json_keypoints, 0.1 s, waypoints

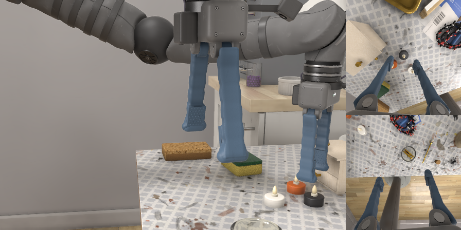R 492 -1 190, 0 0 -100, 40 -92 0, 124. L 669 240 70, -1 -1 -100, -46 -89 1, 59. Camera 517 -479 321, -15 97 -21, 99 15 0
{"right": {"points": [491.7, -0.6, 309.8, 463.3, 65.5, 189.8, 520.3, -66.8, 189.9]}, "left": {"points": [671.0, 240.7, 190.4, 651.2, 204.8, 70.8, 687.7, 275.3, 70.0]}}

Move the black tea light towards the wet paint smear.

{"right": {"points": [491.6, -0.5, 309.9, 463.2, 65.7, 189.9, 520.1, -66.6, 189.8]}, "left": {"points": [675.6, 236.4, 181.5, 656.2, 201.6, 61.6, 695.5, 270.6, 61.5]}}
